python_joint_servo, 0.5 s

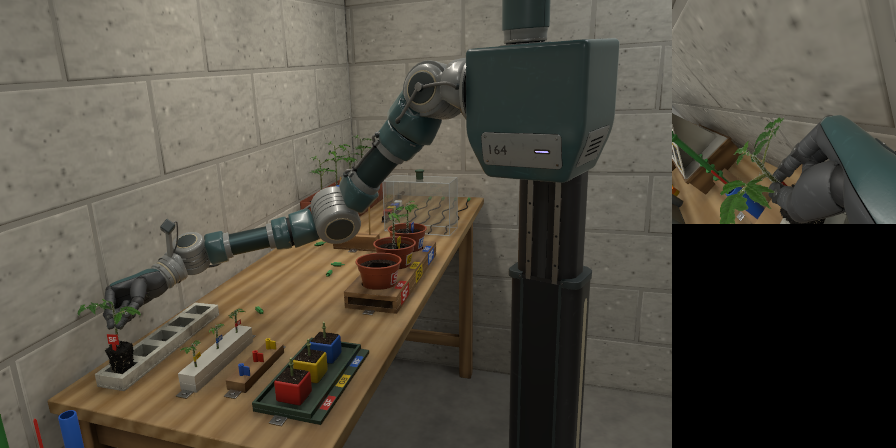R joints 11 39 26 53 97 -43 -4, 568 -559 115, 68 60 -42, 66 -75 0, 0, tips 15 38 124, 16 52 126, 7 44 65, -10 41 58, -22 41 52. Torso joints 793. Base. Camera 982 400 549, -71 -65 -27, -66 75 -6
arm.servo_j([0.186, 0.674, 0.446, 0.926, 1.694, -0.742, -0.075])
arm.gripper.move(0.000)
arm.move_thumb(0.015, 0.038, 0.124)
arm.move_index(0.016, 0.052, 0.126)
arm.move_middle(0.007, 0.044, 0.065)
arm.move_ring(-0.010, 0.041, 0.058)
arm.move_little(-0.022, 0.041, 0.052)
torso.move(0.793)
base.move(0.000, 0.000, 0.000)

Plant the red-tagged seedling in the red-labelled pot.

arm.servo_j([0.185, 0.676, 0.444, 0.930, 1.692, -0.741, -0.068])
arm.move_thumb(0.015, 0.046, 0.122)
arm.move_index(0.018, 0.044, 0.123)
arm.move_middle(0.007, 0.044, 0.064)
arm.move_ring(-0.010, 0.042, 0.056)
arm.move_little(-0.021, 0.042, 0.051)
torso.move(0.846)
